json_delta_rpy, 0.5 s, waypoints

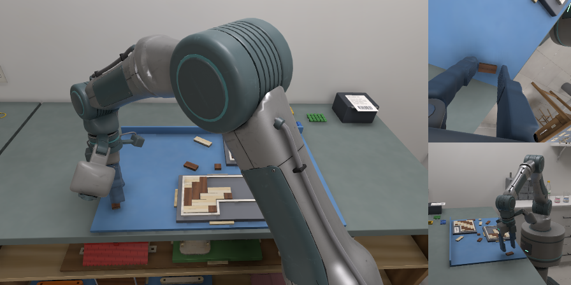R 483 305 52, -20 0 -98, -98 1 20, 43. Base. Camera -37 245 597, 75 -26 -61, -30 -95 4

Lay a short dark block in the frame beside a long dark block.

{"arm": {"position": {"x": -0.7, "y": 4.4, "z": -6.0}, "rotation": {"roll": 0.2, "pitch": 0.1, "yaw": 2.2}}, "base": {"forward": -0.2, "left": -0.7, "turn_left": 0.0}}
